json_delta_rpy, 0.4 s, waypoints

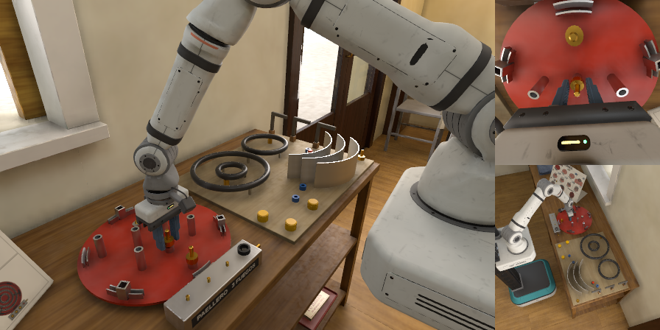R 576 245 51, 5 -2 -100, 1 100 -2, 32. Base. Camera 96 593 535, 52 -72 -46, -81 -59 0

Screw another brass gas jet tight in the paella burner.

{"arm": {"position": {"x": -0.6, "y": 0.3, "z": -0.4}, "rotation": {"roll": -1.0, "pitch": 0.4, "yaw": 17.8}, "grip": 0.00}}
